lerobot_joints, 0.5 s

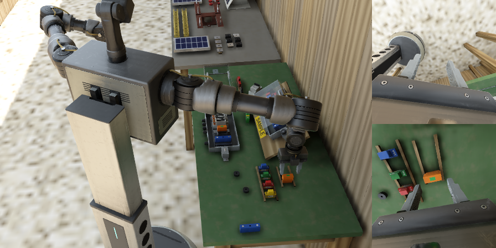R joints 76 81 -119 97 -47 -7 -106, 318 -589 77, 0 0 -100, 50 -87 0, 59. L joints 98 55 -113 128 -74 -7 63, 395 350 226, 0 0 -100, 99 -13 0, 59. Torso joints 923. Base. Camera -870 -778 1329, 66 38 -65, 46 -89 -5
{"right_j1.pos": 76.1, "right_j2.pos": 80.7, "right_j3.pos": -119.3, "right_j4.pos": 97.2, "right_j5.pos": -47.3, "right_j6.pos": -7.1, "right_j7.pos": -105.7, "right_grip.pos": 53, "left_j1.pos": 98.0, "left_j2.pos": 55.5, "left_j3.pos": -113.4, "left_j4.pos": 128.0, "left_j5.pos": -73.8, "left_j6.pos": -6.7, "left_j7.pos": 63.1, "left_grip.pos": 54, "t1.pos": 922.8, "forward.pos": 0.0, "left.pos": 0.0, "turn_left.pos": 0.0}

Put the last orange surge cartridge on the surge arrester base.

{"right_j1.pos": 69.7, "right_j2.pos": 76.3, "right_j3.pos": -120.7, "right_j4.pos": 92.6, "right_j5.pos": -39.6, "right_j6.pos": -6.8, "right_j7.pos": -105.4, "right_grip.pos": 53, "left_j1.pos": 98.1, "left_j2.pos": 55.5, "left_j3.pos": -113.4, "left_j4.pos": 128.1, "left_j5.pos": -73.8, "left_j6.pos": -6.7, "left_j7.pos": 63.2, "left_grip.pos": 54, "t1.pos": 922.8, "forward.pos": 0.0, "left.pos": 0.0, "turn_left.pos": 0.0}
